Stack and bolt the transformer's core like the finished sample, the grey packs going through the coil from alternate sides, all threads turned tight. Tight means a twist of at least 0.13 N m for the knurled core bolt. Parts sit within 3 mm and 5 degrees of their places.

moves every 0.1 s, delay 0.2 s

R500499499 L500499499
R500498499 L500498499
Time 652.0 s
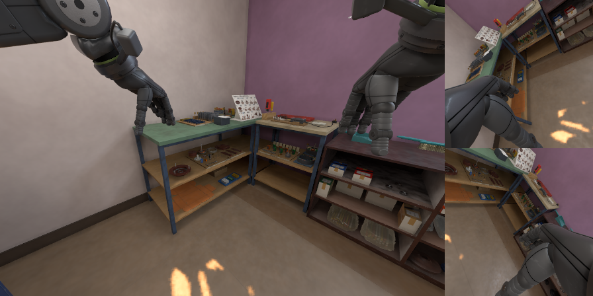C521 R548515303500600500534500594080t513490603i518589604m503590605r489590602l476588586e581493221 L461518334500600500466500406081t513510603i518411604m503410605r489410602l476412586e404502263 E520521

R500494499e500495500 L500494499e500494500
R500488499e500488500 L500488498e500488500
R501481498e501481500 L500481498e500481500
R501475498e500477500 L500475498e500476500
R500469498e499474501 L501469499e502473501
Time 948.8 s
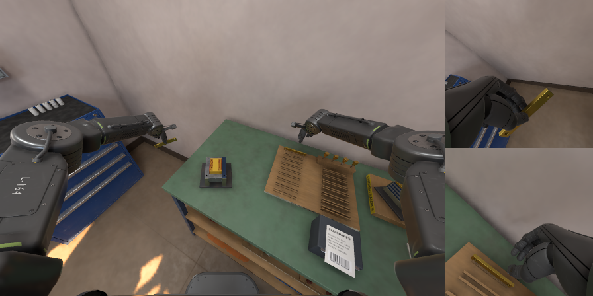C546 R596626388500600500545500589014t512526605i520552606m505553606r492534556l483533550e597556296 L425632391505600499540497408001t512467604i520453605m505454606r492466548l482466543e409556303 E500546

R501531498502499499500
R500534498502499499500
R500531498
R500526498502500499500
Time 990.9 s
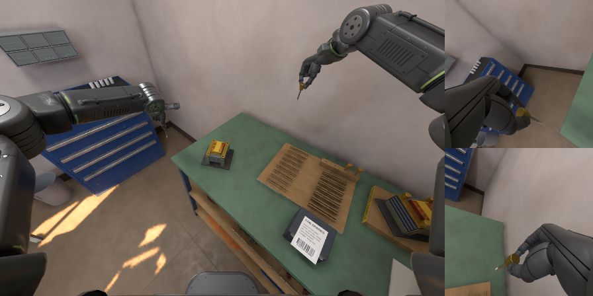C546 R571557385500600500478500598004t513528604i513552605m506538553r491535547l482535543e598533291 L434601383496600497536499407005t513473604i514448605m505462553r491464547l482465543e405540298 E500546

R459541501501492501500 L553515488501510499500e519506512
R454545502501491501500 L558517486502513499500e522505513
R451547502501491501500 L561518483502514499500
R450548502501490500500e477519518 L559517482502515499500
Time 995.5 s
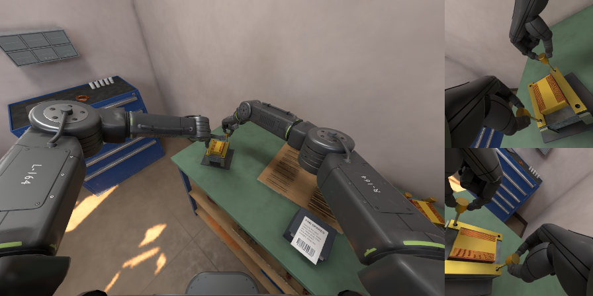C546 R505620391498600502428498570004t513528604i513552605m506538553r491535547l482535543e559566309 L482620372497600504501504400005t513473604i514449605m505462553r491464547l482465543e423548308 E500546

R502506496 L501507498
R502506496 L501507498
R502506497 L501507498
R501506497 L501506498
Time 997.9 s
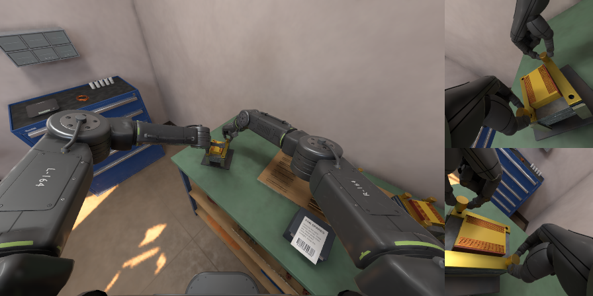C546 R505630391498600502428498570005t512527604i513551605m506538553r491535547l482535543e556571309 L481629372497600504501504400005t513472604i514448605m505462553r491464547l482465543e425554308 E500546

L501503499
hold
hold
Rt502514496i502490497r500501500 Lt501490497i502512496
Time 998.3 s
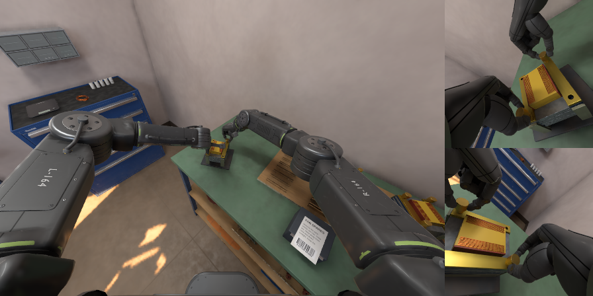C546 R505630391498600502428498570005t512527604i513551605m506538553r491535547l482535543e556571309 L481630372497600504501505400005t513473604i514448605m505462553r491464547l482465543e425554308 E500546

Rt501505499i501496499 Lt500496499i500505499
Rt500499500i500501500r500499500 Lt500501500i500499500
Rt500499500r500499500 Lt500501500i500499500
Rt500498500i500501500 Lt500502500i500498500
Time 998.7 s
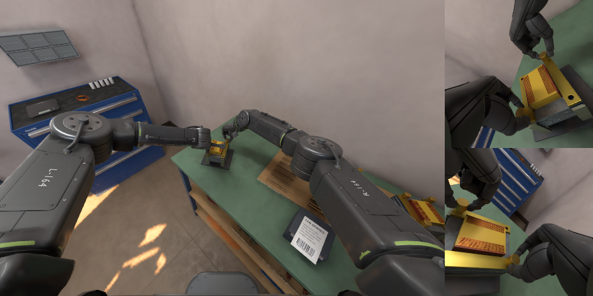C546 R505630391498600502428498570006t512526605i513552605m506538553r491536547l482535543e556571309 L481630372497600505501505400006t513473604i513448605m505462553r491464547l482465543e425554309 E500546

Rt500498500i500502500 Lt500502500i500498500
Rt501495500i500505500m500500501r500500501l500500501 Lt500505500i500495500m500500501r500500501l500500501
Rt501495500m500499504r500499503 Lt500505500m500501504r500500503l500502502
Ri500504500m500500505l501498503 Li499497500m500502506r500501503l501503503
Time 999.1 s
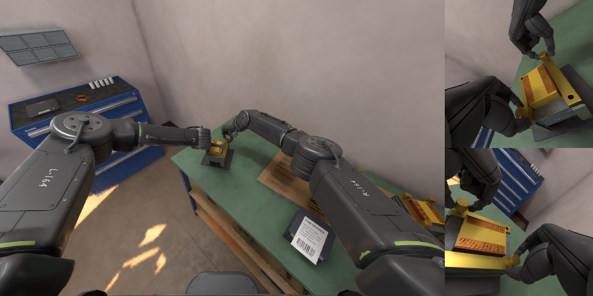C546 R505630391498600502428498570010t512524605i513554605m506538553r491535547l482535543e556571309 L481631372497600505501505400010t513476604i513445605m505462553r491464547l482465543e425555308 E500546

Rm500500505r500499506l500499503 Lm500501506r500502505l500501503
R501498497m500500505l501498503 Li499499500m500500505r500501503l500500502
R501492497m500499504l501499503 L501493499m500500502r500500503l500500501
R502485496m500500502r500500502 L500485499m500500502r500500503l501500501
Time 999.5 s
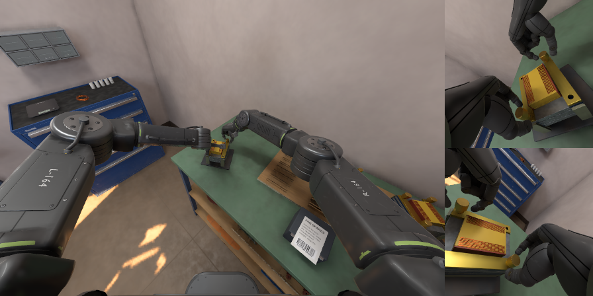C546 R505630391498600502428498570016t513519605i513559605m506537558r491533552l482534546e556571309 L482630372497600505501505400015t513480604i513441605m505464559r491466551l481467546e425555308 E500546

R512479495500503500500m500500502 L491479501500499500500m500500502r500500502l501500501
R523479493499506500500l500500501 L480478504500497500500r500500502l501500501
R540485490498510500500l500500501 L464482509500494500500l500500501e481490493
R553491488497513500500 L451487513499492500500l500500501e477492491
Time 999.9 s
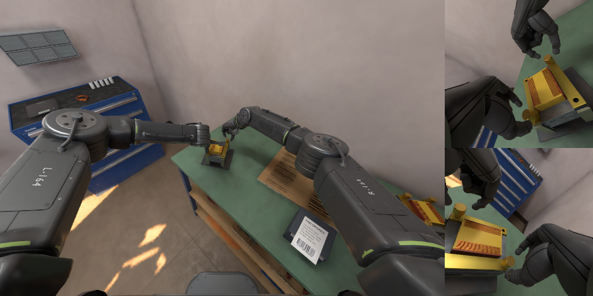C546 R507626391499600502429498571016t513519605i513559605m506537562r492533555l483533549e558570309 L480626372497600505502505400015t513480604i513441605m505464562r491466554l482467548e424553308 E500546

R563496486497516500500 L441490517499490499500l500500501e475496490
R567497485497518500500 L438491519499489499500l500500501e476498489
R568498483498519499500 L436490521500488499500
R569499481498520499500e545491479 L436489521500488500500
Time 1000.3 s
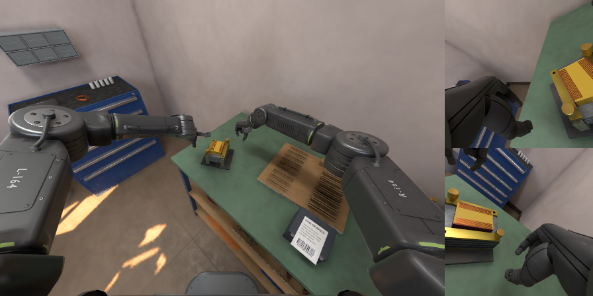C546 R521623388499600499439500579016t513519605i513559605m506537562r492533555l482533550e575566306 L466622376497600504510504401016t513480604i513441605m505464562r491466555l482467549e416549305 E500546

R569499480498520499500e541489478 L436488522499487500500l501500501
R568499480499521499500 L437487522499486499500
R567499479499522499500 L439488522499485499500
R567499479499522499500 L442490520500485499500
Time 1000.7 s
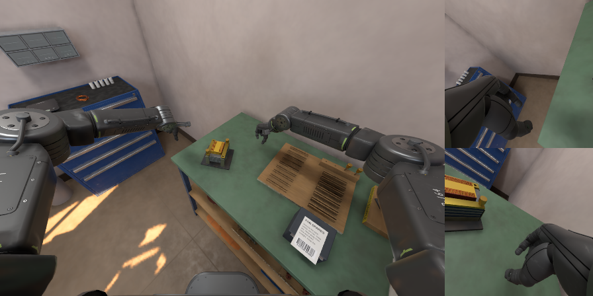C546 R544622382499600498459502591016t513519605i513559605m506537562r492533555l482533550e592562298 L444619384498600502523503403016t513480604i513441605m505464562r491466555l482467549e408548301 E500546

R567498478499523499500 L449493516500487500500
R567499477500523499500 L457496512500488500500
R566499477500523499500e525495472 L467499508500491500500
R566499477501523499500e522495473 L476500504500493500500
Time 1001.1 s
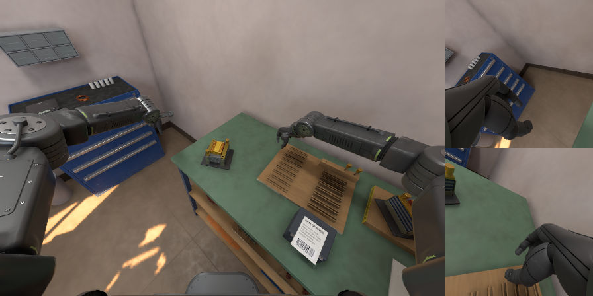C546 R569622375499600497487503599016t513519605i513559605m506537562r492533555l482533550e605560288 L422615393500600501541501409016t513480604i513441605m505464562r491466555l482467550e407550301 E500546

R566498477501523499500 L487501501
R566499476500523499500 L495500499
R566499476500523499500 L500500498500499501500
R567499477501523499500 L501499498
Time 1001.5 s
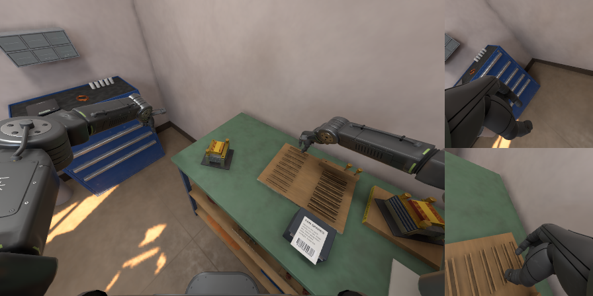C546 R591622367500600498514502599016t513519605i513559605m506537562r492533555l482533550e615559277 L414616395500600500548500412016t513480604i513441605m505464562r491466555l482467550e407552301 E500546

R567498477501522499500
R567498478501522499500
R565498479501521500500
R561499480501519500500
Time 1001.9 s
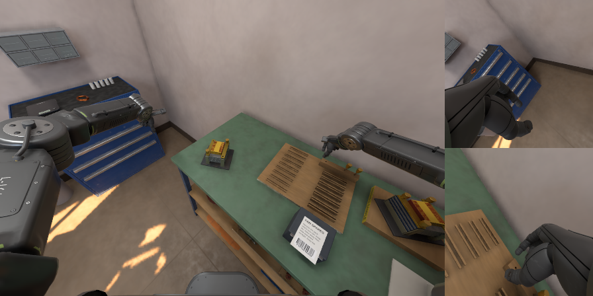C546 R611621361500600499537501593016t513519605i513559605m506537562r492533555l482533550e620558267 L414616395499600500548500412016t513480604i513441605m505464562r491466555l482467550e408552301 E500546

R554499483500516500500
R546498486500513500500
R535498490500510500500
R525499492501508500500e500496503
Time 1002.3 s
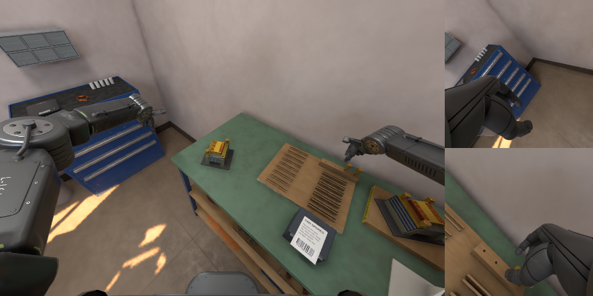C546 R633621354500600500559501581016t513519605i513559605m506537562r492533555l482533550e623558261 L413616395499600500548501412016t513480604i513441605m505464562r491466555l482467550e408553301 E500546

R515500495e499496505
Re498499505 Le506501503
hold
hold
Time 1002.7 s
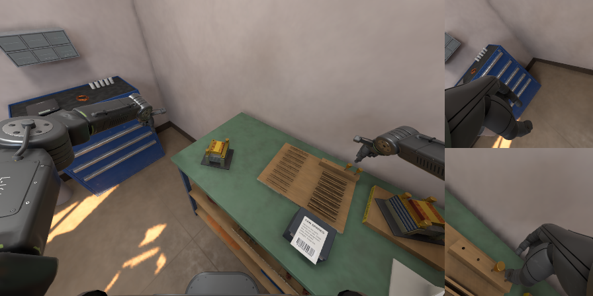C546 R642620352499600501565500576016t513519605i513559605m506537562r492533555l482533550e623557259 L413615395499600500548501412016t513480604i513441605m505464562r491466555l482467550e407552301 E500546

hold
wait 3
R500501499 L502498497
R500502499
hold
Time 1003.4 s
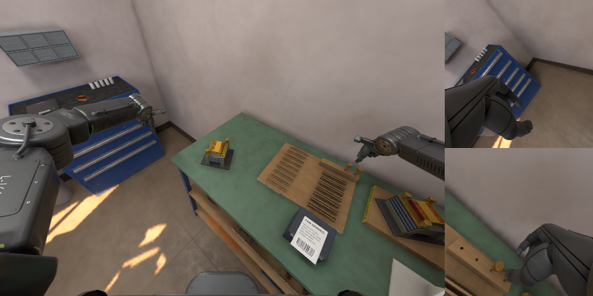C546 R642620352500600500566500576016t513519605i513559605m506537562r492533555l482533550e623557259 L413615395499600500548500412016t513480604i513441605m505464562r491466555l482467550e408552301 E500546

hold
hold
R501507500499500500500
R501514501
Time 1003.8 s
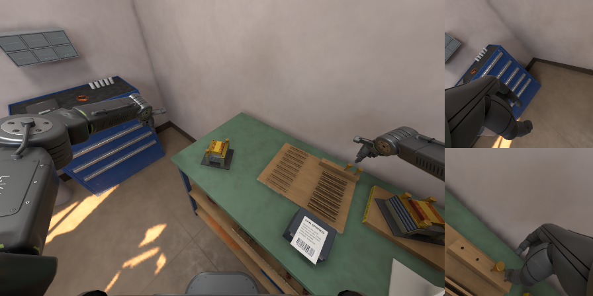C546 R642620352500600500566500576016t513519605i513559605m506537562r492533555l482533550e623557259 L414615395499600500548500412016t513480604i513441605m505464562r491466555l482467550e408551301 E500546

R502522501
R502525501499500500500
R502524500
R501520500
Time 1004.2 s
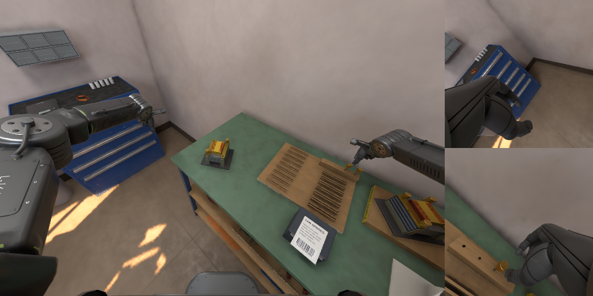C546 R642625353500600499565501576016t513519605i513559605m506537562r492533555l482533550e623558261 L414615395499600500548500412016t513480604i513441605m505464562r491466555l482467550e408551301 E500546

R501516498 L501499498
R500512499
R500508498
hold
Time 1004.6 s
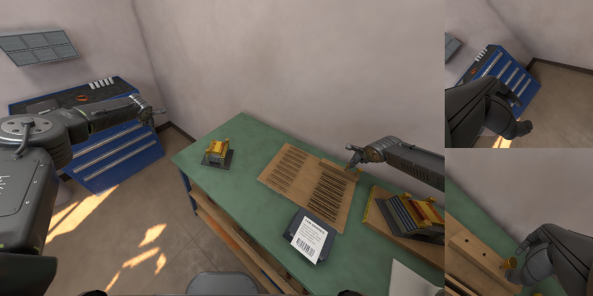C546 R642631353500600499566501576016t513519605i513559605m506537562r492533555l482533550e621561263 L414615395499600500548500412016t513480604i513441605m505464562r491466555l482467550e408551301 E500546

hold
hold
R501500499t500504500i500498500
Rt500506500i500496500
Rt500506500i500496500
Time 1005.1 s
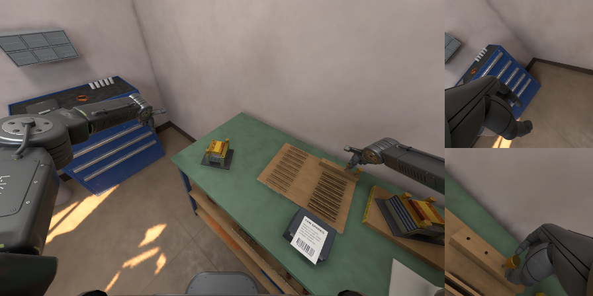C546 R642633353500600499565501576016t513519605i513559605m506537562r492533555l482533550e621561264 L414615395499600500548500412016t513480604i513441605m505464562r491466555l482467550e408551301 E500546

Rt500505500i500496500
Rt500505500i500496500
Rt500505500i500495500
Rt500503499i500497499
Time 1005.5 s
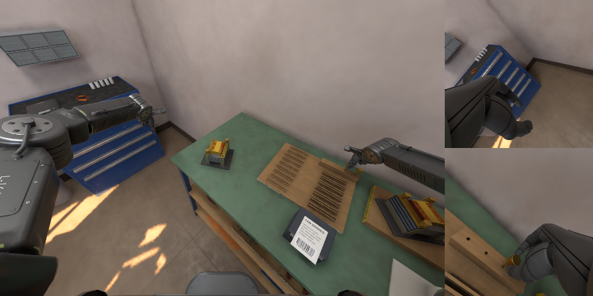C546 R642633353500600499565501576008t513525605i513555605m506537562r492533555l482533550e621561264 L414615395499600500548500412016t513480604i513441605m505464562r491466555l482467550e408551301 E500546

Rt501508497i501492497m500500499r500501499l500500499
Rt501514495i502487495m500500497r500500497l500500498
Rt501515494i502486495l501500498
R501499498t501515495m500500497r500500498l501501498
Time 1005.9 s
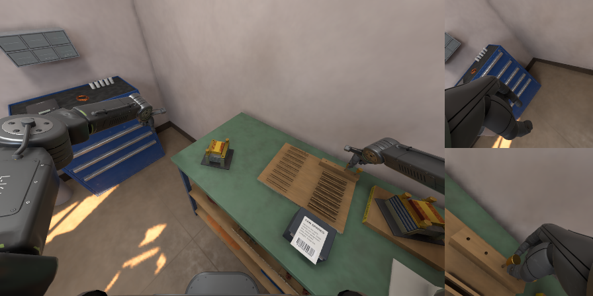C546 R642633353500600499565501576006t513526605i513553605m506537562r492534555l482533549e621561264 L414615395499600500548500412016t513480604i513441605m505464562r491466555l482467550e408551301 E500546

R501494498t501510497i502491497m500500497r500500498l501501498
R501487499t500506499i501494499r500500498l500500498
R500477499m500500497r500500498l500500498
R497471498500499500500r500501498
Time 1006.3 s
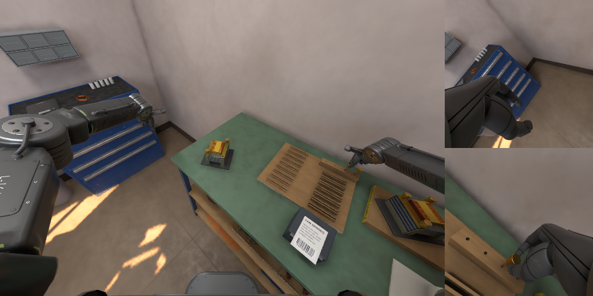C546 R642632353500600499566501576005t513528604i513553605m506537558r492534552l483533546e621561264 L414615395499600500548500412016t513480604i513441605m505464562r491466555l482467550e408551301 E500546

R484471493499497501500m500500498l500501499
R468475488497494501500t501508497i501492497
R452483482496491502500t501510497i501491497m500501498r500501498l500501499
R442488478495490502500t501511496i501489496
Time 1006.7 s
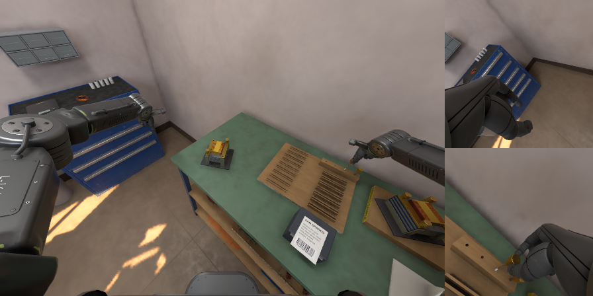C546 R641625352500600499565501576005t513527605i513553605m506537555r492534550l482533545e623559261 L414615395499600500548500412016t513480604i513441605m505464562r491466555l482467550e408551301 E500546

R438491474495489503500t501512496i502488496l500501499
R436491472495488504500t501514496i502487496m500500499r500501499l500501499e503495492
R437490471495488504500t501514495i502486495e503494494
R437489470495488505500
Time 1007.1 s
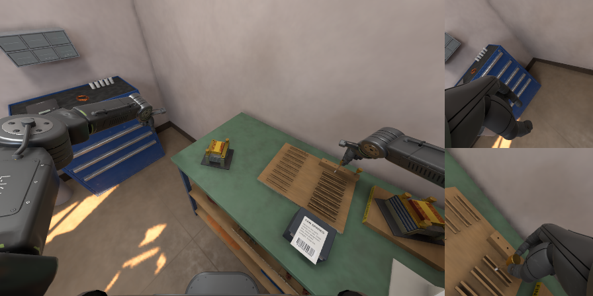C546 R623619346499600494556506582005t513527604i513553605m506538554r492535548l482535544e625557255 L414615395499600500548500412016t513480604i513441605m505464562r491466555l482467550e408551301 E500546

R438487469495488506500
R439486468495488507500
R440484467496488507500
R440483467497488507500
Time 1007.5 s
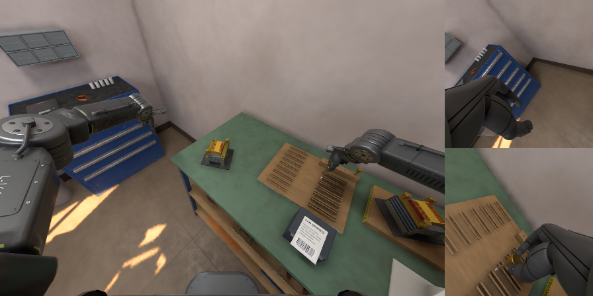C546 R599615335495599488542513590005t513528604i513553605m506538553r492536547l482535543e626555252 L414615395499600500548500412016t513480604i513441605m505464562r491466555l482467550e408551302 E500546

R440482468498489507500
R440482469498488508500
R439481470499488508500
R439482472499487508500
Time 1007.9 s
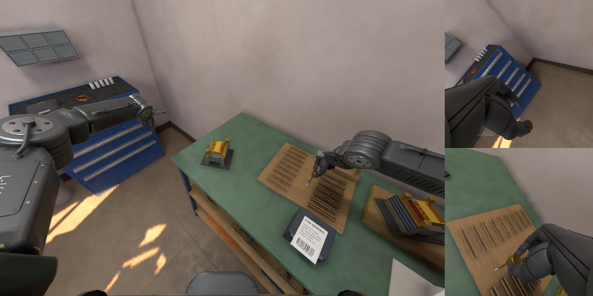C546 R581610326490598484531518593005t513528604i513553605m506538553r492536547l482535543e626555250 L414615395499600500548500412016t513480604i513441605m505464562r491466555l482467550e408551302 E500546

R439483476501487508500e492494528 Le505504503
R441485480502487507500e489494533
R446488487503489506500e487494536
R454491492503490504500e485496537
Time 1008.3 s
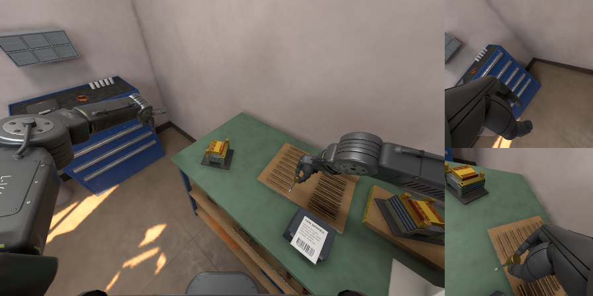C546 R557603316484597482514520597005t513528604i513553605m506538553r492536547l482535543e625554255 L414616395499600500548500412016t513480604i513441605m505464562r491466555l482467550e408552302 E500546

R465495496503493503500
R476497498502495502500
R487498499t501512496i502488496
R495499499501498501500t501507498i501493498
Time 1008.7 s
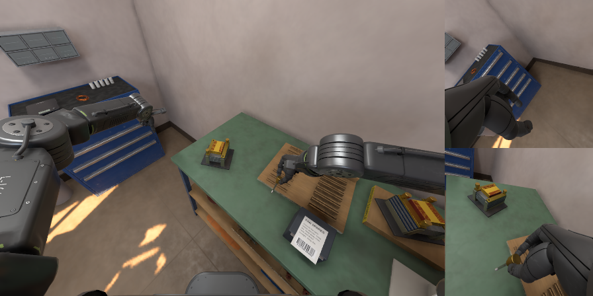C546 R542600314482597484502517599005t512528604i513553605m506538553r492536547l482535543e621552266 L414615395499600500548500412016t513480604i513441605m505464562r491466555l482467550e408552301 E500546

Rt501505499i501494499
Rm500500501l500499501
Rr500500501
Rt501507498
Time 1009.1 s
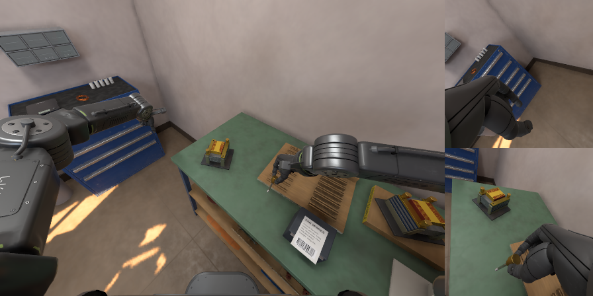C546 R540600314482597485500516599006t513527604i513553605m506538553r492536547l482535543e620552269 L414615395499600500548501412016t513480604i513441605m505464562r491466555l482467550e408552301 E500546

B500500497
B500499488
R501500498 B499499475
B499498461
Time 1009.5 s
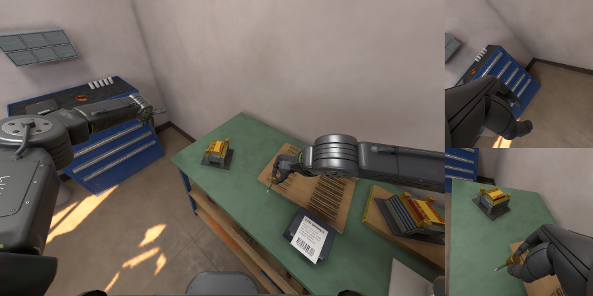C546 R540600314482597485500516599006t513527604i513553605m506538554r492536548l482534544e620552269 L414615395499600500548500412016t513480604i513441605m505464562r491466555l482467550e408552301 E500546

B499497449
B499497439
B498497431
B498496425
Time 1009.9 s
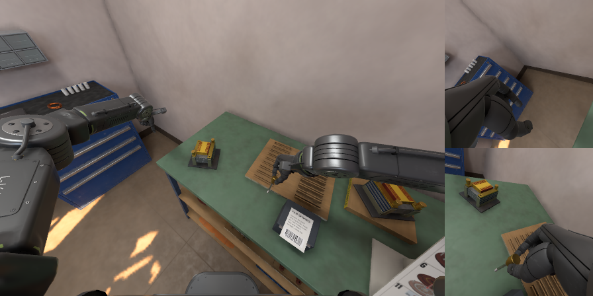C546 R540600314482597485500516599006t513527604i513553606m506538554r492536548l482534544e619552271 L414615395500600500548500412016t513480604i513441605m505464562r491466555l482467550e406552300 E500546

L501499497 B498496422
B498496421
B498496422
B499496426
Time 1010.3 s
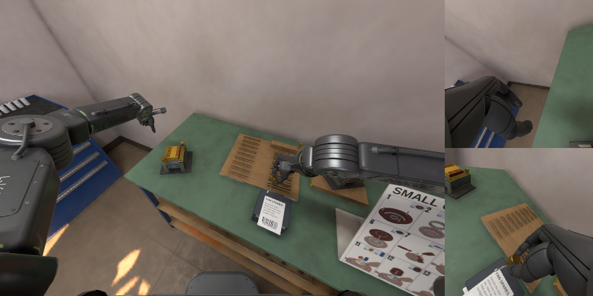C546 R540600314482597485500516599006t513527604i513553606m506538554r492536548l482534544e618552272 L414615395499600500548500412016t513480604i513441605m505464562r491466555l482467550e405552299 E500546

B499497432
B499497440
B498497451
B499498464
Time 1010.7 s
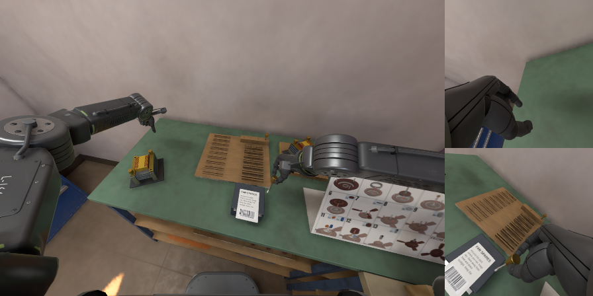C546 R540599315482597485500515599006t513527604i513553606m506538554r492536548l482534544e620552273 L415615396500600500548501413016t513480604i513441605m505464562r491466555l482467550e407552301 E500546

B500499477
Rt500506499i501493498m500500501 B500500489
B500500491
B500499483
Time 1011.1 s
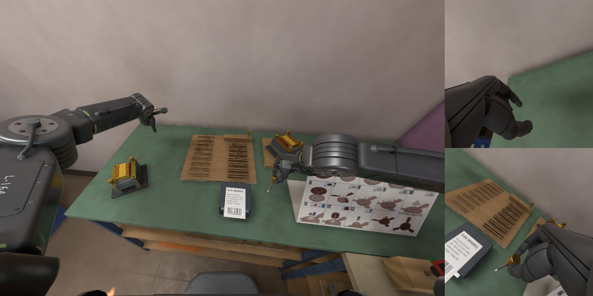C546 R540600315481597485500516599006t513527604i513553606m506538554r492536548l482534544e620552270 L415615396499600500548501412016t513480604i513441605m505464562r491466555l482467550e409553303 E500546

B501498469
B501497455
B501497444
B500497435
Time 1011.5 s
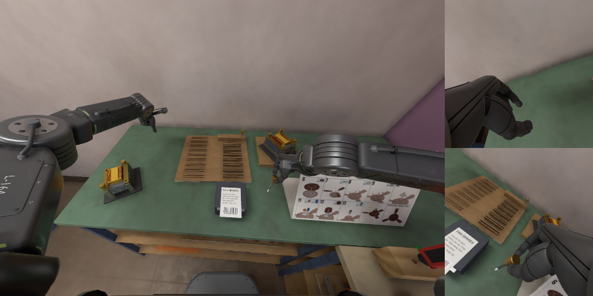C546 R541600315482597485500516599006t513527605i513553605m506538555r492536548l482534544e621552271 L415615396500600500548500412016t513480604i513441605m505464562r491466555l482467550e409552302 E500546

B500496428
B501496423
R502500499 B501496421
B501496421
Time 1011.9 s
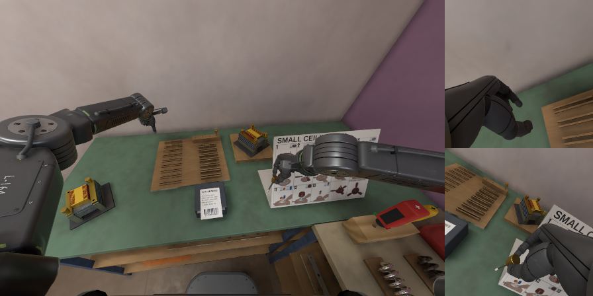C546 R541600315482597485500516599006t513527605i513553605m506538555r492536548l482534544e620552273 L415615396500600500548500412016t513480604i513441605m505464562r491466555l482467550e408552301 E500546

B501496424
B501496429
B501496436
B501497446
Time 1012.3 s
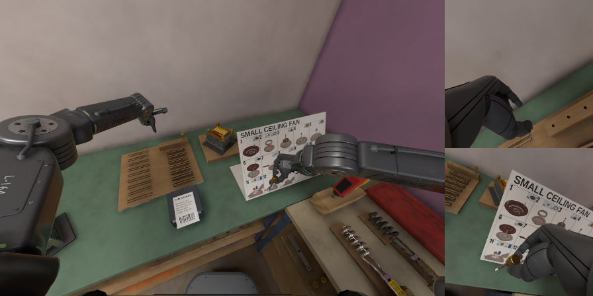C546 R540600315481597485500516599006t513527605i513553605m506538555r492536548l482534544e619552273 L415615396499600500548500412016t513480604i513441605m505464562r491466555l482467550e408552301 E500546

B501498457
B500499470
B500499483
hold
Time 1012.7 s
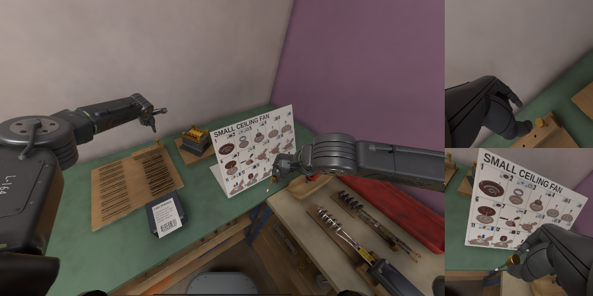C546 R540600316481597485500515599006t513527605i513553605m506538555r492536548l482534544e619552271 L414615397499600500548501412016t513480604i513441605m505464562r491466555l482467550e409553305 E500546

hold
hold
hold
L496505498500498500500
L490510496500496500500
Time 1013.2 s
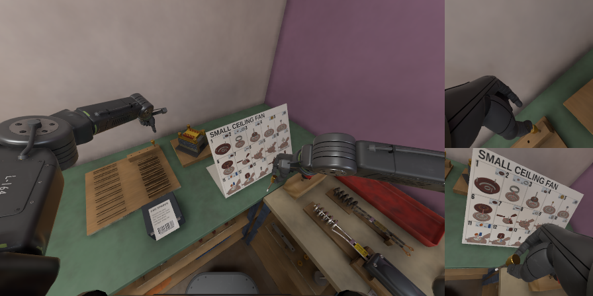C546 R540600316482597485500515599006t513527605i513553605m506538555r492536548l482534544e620552271 L414615397499600500548501412016t513480604i513441605m505464562r491466555l482467550e410553304 E500546

L483519494500494500500
L481526493500494500500
L485531494500495500500
L492532497
